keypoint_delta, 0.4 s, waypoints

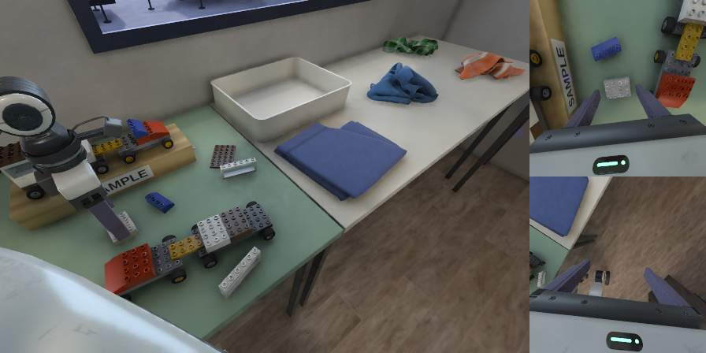R 443 155 206, 0 100 0, 90 0 -44, 128. L -317 416 273, 0 100 0, 68 0 -73, 84. Base. Head 24 46. Camera 463, 0 73 69, 100 0 0

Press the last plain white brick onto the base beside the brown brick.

R500500500 L500513500 B500500500
